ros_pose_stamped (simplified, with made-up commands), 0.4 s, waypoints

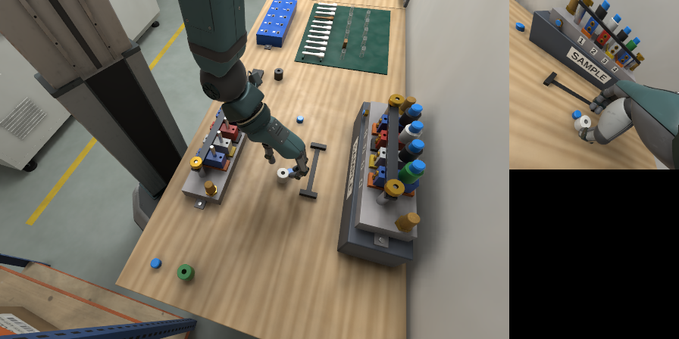R 516 123 56, 0 0 -100, 97 23 0, 42, tips 15 19 124, 21 75 125, 4 76 126. Base. Camera 679 -115 524, -37 34 -86, 73 68 -5
pose: {position: {x: 0.5160, y: 0.1225, z: 0.0555}, orientation: {x: -0.622, y: -0.783, z: 0.001, w: 0.002}}
gripper: {position: 0.0415}
thumb: {thumb_x: 0.0153, thumb_y: 0.0187, thumb_z: 0.1242}
index: {index_x: 0.0208, index_y: 0.0749, index_z: 0.1250}
middle: {middle_x: 0.0039, middle_y: 0.0756, middle_z: 0.1255}
base: {forward: 0.0000, left: 0.0000, turn_left: 0.000}

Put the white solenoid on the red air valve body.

pose: {position: {x: 0.5202, y: 0.1205, z: 0.0498}, orientation: {x: -0.621, y: -0.784, z: 0.000, w: -0.001}}
thumb: {thumb_x: 0.0154, thumb_y: 0.0180, thumb_z: 0.1242}
index: {index_x: 0.0208, index_y: 0.0756, index_z: 0.1250}
middle: {middle_x: 0.0039, middle_y: 0.0755, middle_z: 0.1256}
base: {forward: -0.0002, left: 0.0000, turn_left: 0.000}
